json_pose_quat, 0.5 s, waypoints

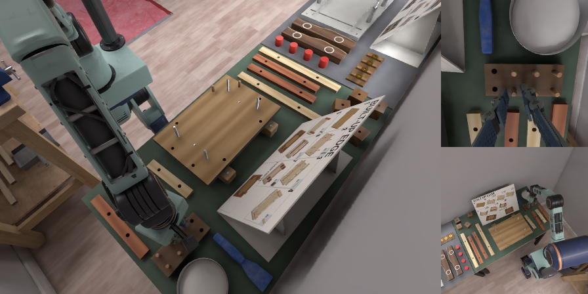R 569 -74 56, 0 0 -100, 40 -92 0, 26. Base. Camera 751 -44 706, -40 29 -87, 66 75 -5
{"arm": {"position": [0.569, -0.074, 0.056], "rotation": [0.001, -0.979, -0.203, -0.002], "gripper": 0.026}, "base": [0.000, 0.000, 0.000]}

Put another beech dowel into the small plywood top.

{"arm": {"position": [0.569, -0.074, 0.048], "rotation": [0.008, -0.980, -0.198, -0.001]}}
